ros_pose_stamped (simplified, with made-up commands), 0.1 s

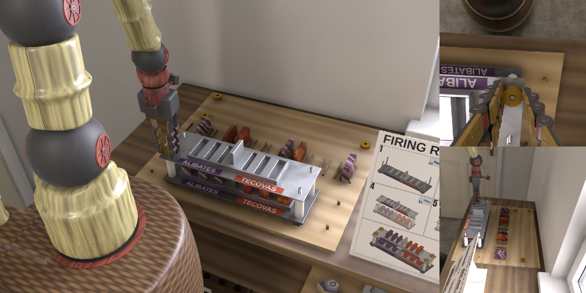R 439 116 130, 0 0 -100, -6 100 0, 27. Base. Camera -388 -516 956, 67 38 -63, 44 -90 -8
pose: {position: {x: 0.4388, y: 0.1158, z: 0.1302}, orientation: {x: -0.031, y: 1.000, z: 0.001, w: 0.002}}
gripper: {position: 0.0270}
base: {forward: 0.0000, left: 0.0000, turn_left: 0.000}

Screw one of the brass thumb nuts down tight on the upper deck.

pose: {position: {x: 0.4392, y: 0.1159, z: 0.1306}, orientation: {x: 0.173, y: 0.985, z: 0.000, w: 0.001}}
gripper: {position: 0.0000}
base: {forward: 0.0002, left: -0.0001, turn_left: 0.000}
